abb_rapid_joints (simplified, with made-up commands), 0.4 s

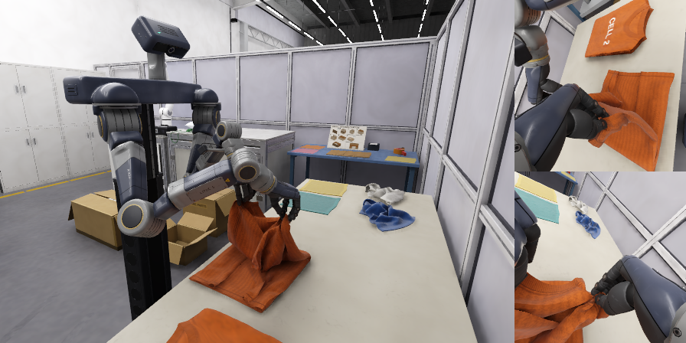R joints 25 44 -47 86 59 -73 -22, 542 -26 1008, 1 22 -97, 58 79 19, 0, tips 8 38 123, 21 45 124, 1 52 127, -12 48 122, -28 49 109. L joints -72 33 41 115 -21 -108 -31, 381 -16 1023, 1 19 -98, -70 70 13, 0, tips 13 -42 124, 22 -54 127, 3 -45 122, -12 -47 122, -28 -49 109. Torso joints 651. Base. Camera 817 -761 1346, -44 86 -25, 89 45 1
T_ROB_R: MoveAbsJ [25.0,44.4,-47.3,85.6,59.3,-72.8,-21.9], v10, fine, tool0;
T_ROB_R: g_MoveTo 0.0;
T_ROB_R: Set_thumb [8.3,38.3,123.1];
T_ROB_R: Set_index [21.1,45.0,123.8];
T_ROB_R: Set_middle [1.0,51.6,126.7];
T_ROB_R: Set_ring [-12.4,47.7,122.0];
T_ROB_R: Set_little [-27.5,49.0,108.9];
T_ROB_L: MoveAbsJ [-71.6,33.5,40.9,115.1,-21.4,-107.7,-30.9], v10, fine, tool0;
T_ROB_L: g_MoveTo 0.0;
T_ROB_L: Set_thumb [13.2,-42.1,124.2];
T_ROB_L: Set_index [22.5,-53.8,126.7];
T_ROB_L: Set_middle [3.5,-44.9,122.4];
T_ROB_L: Set_ring [-12.2,-46.8,121.8];
T_ROB_L: Set_little [-27.8,-49.1,108.8];
Set_torso [650.8];
Set_base [0.0,0.0,0.0];

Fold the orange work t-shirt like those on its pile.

T_ROB_R: MoveAbsJ [27.9,41.4,-46.4,85.4,61.8,-72.2,-26.4], v30, fine, tool0;
T_ROB_R: Set_thumb [19.4,73.7,105.0];
T_ROB_R: Set_index [18.7,27.4,114.3];
T_ROB_R: Set_middle [4.6,37.9,118.9];
T_ROB_R: Set_ring [-12.3,47.8,121.7];
T_ROB_R: Set_little [-27.1,49.4,108.7];
T_ROB_L: MoveAbsJ [-73.6,33.2,38.8,111.4,-24.3,-105.6,-27.7], v40, fine, tool0;
T_ROB_L: Set_thumb [20.7,-78.2,103.6];
T_ROB_L: Set_index [18.3,-28.0,114.7];
T_ROB_L: Set_middle [4.7,-40.2,120.2];
Set_base [0.1,0.2,0.0];
